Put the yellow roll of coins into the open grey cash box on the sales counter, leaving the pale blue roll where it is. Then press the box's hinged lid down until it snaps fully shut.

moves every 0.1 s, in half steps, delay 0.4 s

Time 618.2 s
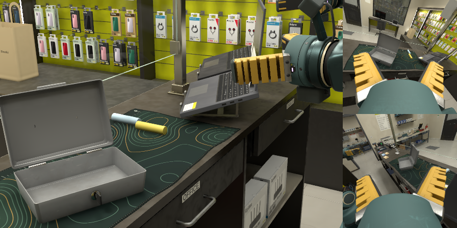C520 R576534541413511453453505588087e692511526 L531538417433507574573485567087e630504424

hold
L498500501
L494502502
L485504504498498499500
L475506507495498497500
L466508511495498497500
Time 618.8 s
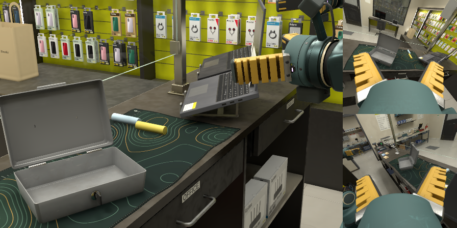C520 R576534541413511453453505588087e692511526 L531538417433507574573485567087e630504424

L456510515495496495500e481498482
L445514520493496496500e478498477
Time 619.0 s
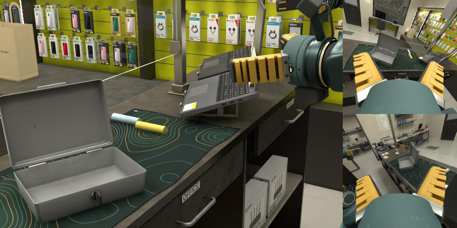C520 R576534541413511453453505588087e692511526 L530539417433507574573485567087e630504424

L439514526491496496500e471498476
L434516532488494495500e465498478
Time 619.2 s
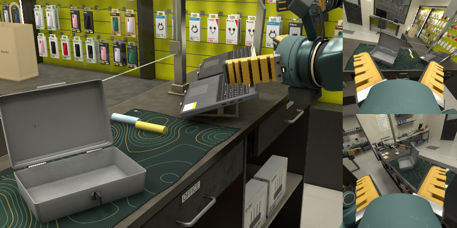C520 R576534541413511453453505588087e692511526 L527539418433509573572486568087e628504423

L428516539488492495500e461496477
L424518549488492495500e457498476
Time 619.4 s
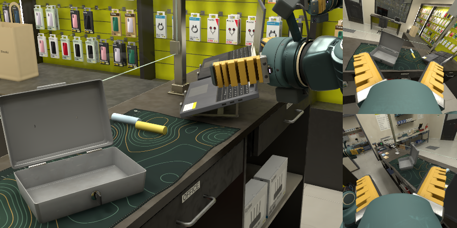C520 R576534541413511453453505588087e692511526 L522540420432512572571486569087e626504421

L422520557488492495500e450500476
L422518568488494495500
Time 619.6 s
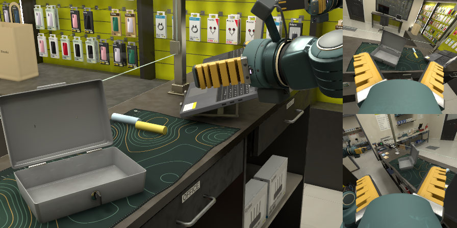C520 R576534541413511453453505588087e692511526 L516542423431515571570487571087e623504419

L424516580487494497500
L429514586487492497500
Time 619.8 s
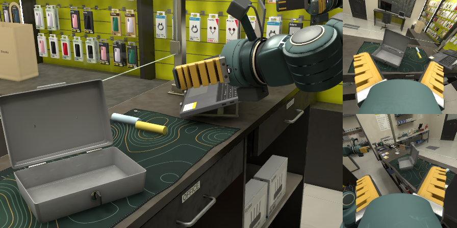C520 R576534541413511453453505588087e692511526 L506544429429521568567490573087e617503415

L436512597489492497500
L445510605491492496500
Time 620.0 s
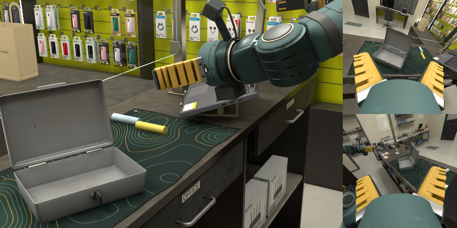C520 R576534541413511453453505588087e692511526 L498546436429525565566491575087e611503413

L455508613491492496500
L467506620492492494500
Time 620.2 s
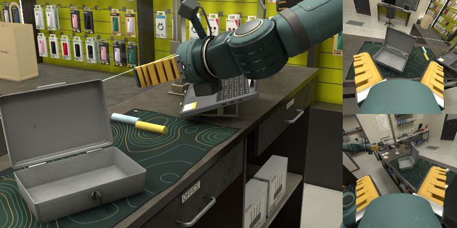C520 R576534541413511453453505588087e692511526 L490548445427529562564494577087e604503411

L480502623492492494500
L493498626492492494500
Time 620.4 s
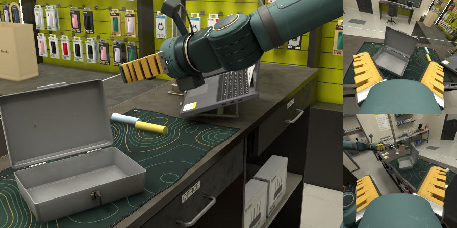C520 R576534541413511453453505588087e692511526 L485549452427531560562496578087e601504410

L506496620494492491500
L518496619493492489500
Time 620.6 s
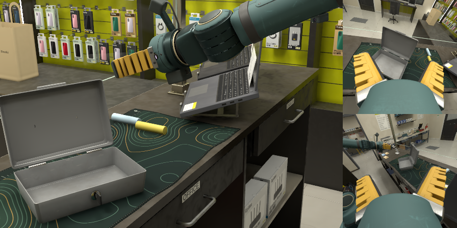C520 R576534541413511453453505588087e692511526 L480550467425536556560497580087e591505409

L529498612493494489500e435520519
L537498602493496487500e437522520
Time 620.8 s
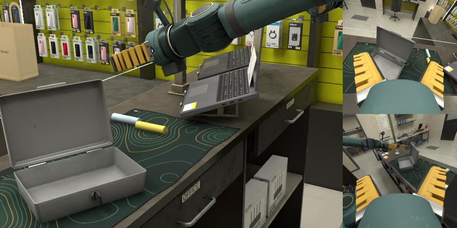C520 R576534541413511453453505588087e692511526 L479550477425538554558498582087e587506409

L542500590492496486500e438524524
L546504581492496484500e441526528
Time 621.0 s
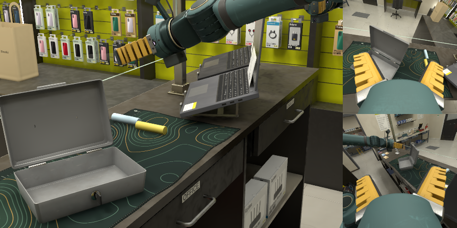C520 R576534541413511453453505588087e692511526 L480550490425542551555498583087e580508410

L547508570489496482500e440530530
L545514561489498480500e438532533
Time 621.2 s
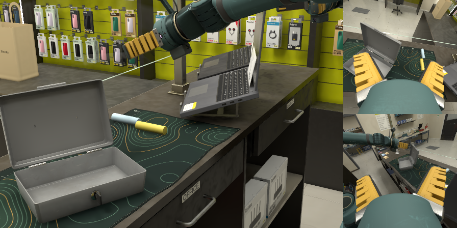C520 R576534541413511453453505588087e692511526 L483550502426546548554498584087e573510412

L537520548486498479500e440534532
L530524536486500479500e444536531
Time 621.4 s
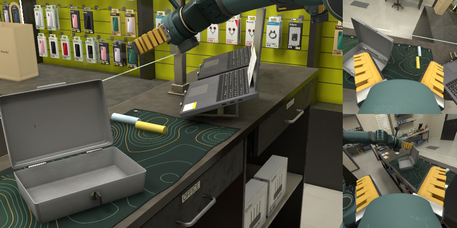C520 R576534541413511453453505588087e692511526 L489550512428553545552498585087e564514416

L524524527484502479500e447538528
L520524520487502481500e453538527
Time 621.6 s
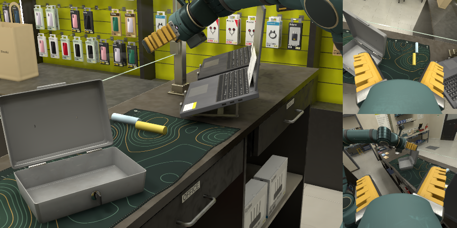C520 R576534541413511453453505588087e692511526 L494551519432560542551498586087e557517420

L514524515487502483500e460534523
L511524510488502485500e466532519
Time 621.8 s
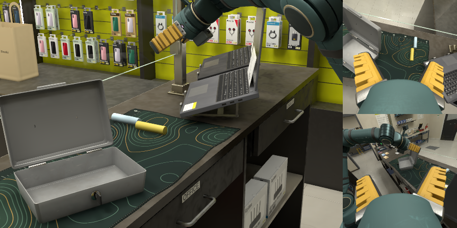C520 R576534541413511453453505588087e692511526 L497553522435566539550498586087e554519421

L510520508490504486500e471528516
L507518504493502487500e476524512
